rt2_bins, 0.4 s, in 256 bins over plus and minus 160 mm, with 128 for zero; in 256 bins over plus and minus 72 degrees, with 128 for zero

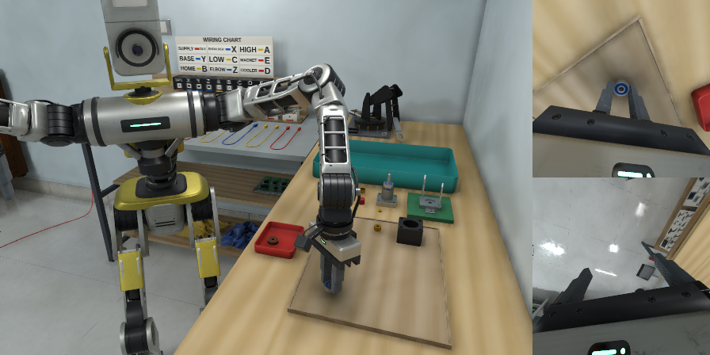R 462 -257 1099, 0 0 -100, 0 100 0, 110. L 508 352 837, 0 0 -100, -97 -23 0, 26. Base. Camera 1101 92 1369, -89 19 -42, 22 97 -3

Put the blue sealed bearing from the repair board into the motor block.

0 128 128 128 128 128 128 0 108 171 165 128 128 133 255 128 128 128
